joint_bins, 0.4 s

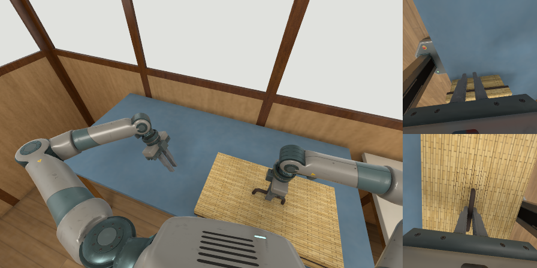R joints 96 34 -94 126 -87 87 1, 475 -117 943, 2 0 -100, -100 -1 -2, 14. L joints 78 77 -76 125 106 -75 -43, 450 317 940, 0 -42 -91, 100 2 -1, 19. Torso joints 666. Base. Camera 58 22 1658, 64 25 -72, 37 -93 1

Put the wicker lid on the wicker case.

124 128 126 128 123 126 129 0 128 128 128 128 128 128 128 38 128 128 128 128
